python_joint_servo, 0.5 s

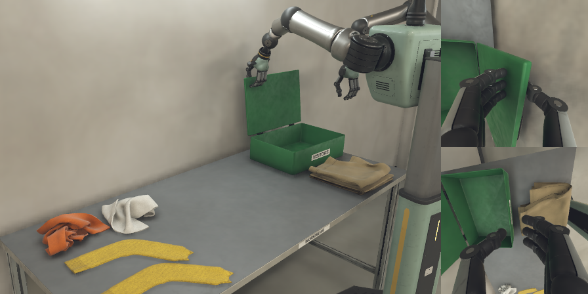R joints 116 33 -112 123 -71 10 -11, 454 -127 363, 8 2 -100, -98 -17 -8, 27, tips 0 -23 145, 23 21 147, 0 22 147, -23 22 146. L joints 109 8 -127 53 -57 12 -29, 799 161 391, 44 8 -90, 88 17 44, 26, tips 0 22 145, 23 -21 147, 0 -22 147, -23 -21 147. Torso joints 905. Base. Camera -944 1444 814, 80 -50 -34, -53 -85 2
right.servo_j([2.027, 0.569, -1.947, 2.143, -1.239, 0.173, -0.197])
right.gripper.move(0.027)
right.move_thumb(0.000, -0.023, 0.145)
right.move_index(0.023, 0.021, 0.147)
right.move_middle(0.000, 0.022, 0.147)
right.move_ring(-0.023, 0.022, 0.146)
left.servo_j([1.896, 0.146, -2.223, 0.933, -0.998, 0.217, -0.498])
left.gripper.move(0.026)
left.move_thumb(0.000, 0.022, 0.145)
left.move_index(0.023, -0.021, 0.147)
left.move_middle(0.000, -0.022, 0.147)
left.move_ring(-0.023, -0.021, 0.147)
torso.move(0.905)
base.move(0.000, 0.000, 0.000)

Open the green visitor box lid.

right.servo_j([2.026, 0.568, -1.947, 2.142, -1.239, 0.173, -0.197])
right.gripper.move(0.029)
right.move_thumb(0.000, -0.024, 0.145)
right.move_index(0.023, 0.022, 0.147)
right.move_ring(-0.023, 0.021, 0.146)
left.servo_j([1.902, 0.155, -2.216, 0.956, -1.002, 0.207, -0.490])
left.gripper.move(0.030)
left.move_thumb(0.000, 0.026, 0.145)
left.move_index(0.023, -0.024, 0.147)
left.move_middle(0.000, -0.024, 0.147)
left.move_ring(-0.023, -0.023, 0.147)
